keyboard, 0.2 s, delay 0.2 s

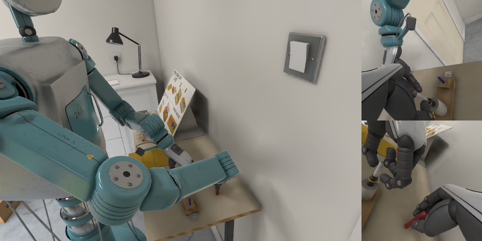R 82 562 553, 1 100 9, 16 -9 98, 5, tips 15 37 124, 24 57 126, 6 56 125. L -33 540 563, 7 100 -4, -88 8 48, 11, tips 17 -28 106, 17 -66 108, 6 -44 74. Base. Camera 1353, -4 47 88, 100 8 0

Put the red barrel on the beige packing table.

R> thumb -1 -5 1 index 0 4 1 middle 0 2 0 L> d1 x7
